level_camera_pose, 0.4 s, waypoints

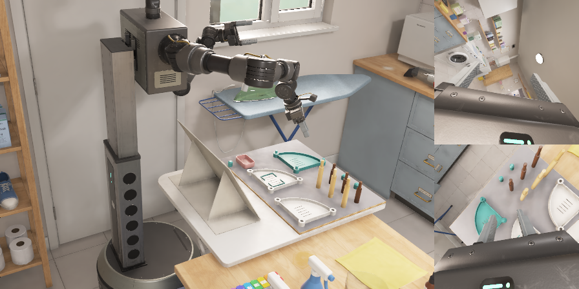R 397 879 1727, 48 88 -5, -9 -1 -100, 44. L 189 612 2192, 95 -20 -22, -28 -84 -46, 110. Base. Camera 2010, 2 48 87, 100 -4 0
R599720682548588495491499400044 L547653798595480478472416454110 B500500500

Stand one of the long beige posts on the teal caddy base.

R614734663549587489478500402044
